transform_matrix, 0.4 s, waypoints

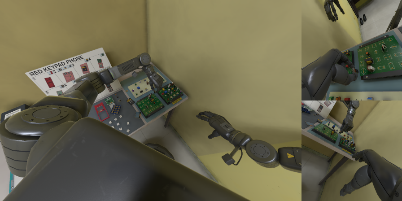R 330 -148 905, 19 23 -95, 63 72 30, 96, tips 15 -12 123, 21 106 124, 4 106 125, -13 107 122, -28 104 102. L 461 192 863, 0 0 -100, 20 98 0, 6, tips 15 -31 124, 16 -58 126, 6 -45 63, -10 -42 56, -22 -41 51. Base. Head 26 57. Camera 59 30 1423, 48 24 -85, 44 -90 0
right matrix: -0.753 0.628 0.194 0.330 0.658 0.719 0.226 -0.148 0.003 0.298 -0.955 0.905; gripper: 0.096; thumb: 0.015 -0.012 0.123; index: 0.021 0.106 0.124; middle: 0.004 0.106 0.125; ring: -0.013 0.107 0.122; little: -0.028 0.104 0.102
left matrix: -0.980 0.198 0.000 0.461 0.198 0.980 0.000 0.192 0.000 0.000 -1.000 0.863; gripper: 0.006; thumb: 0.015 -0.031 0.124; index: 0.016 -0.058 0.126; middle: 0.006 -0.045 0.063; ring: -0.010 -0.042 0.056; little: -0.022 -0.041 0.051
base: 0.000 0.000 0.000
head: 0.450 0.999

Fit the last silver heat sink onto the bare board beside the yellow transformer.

left matrix: -0.869 0.494 -0.002 0.434 0.494 0.869 -0.002 0.172 0.001 -0.002 -1.000 0.853; gripper: 0.000; thumb: 0.016 -0.043 0.121; index: 0.017 -0.047 0.122; ring: -0.011 -0.042 0.056; little: -0.021 -0.041 0.051
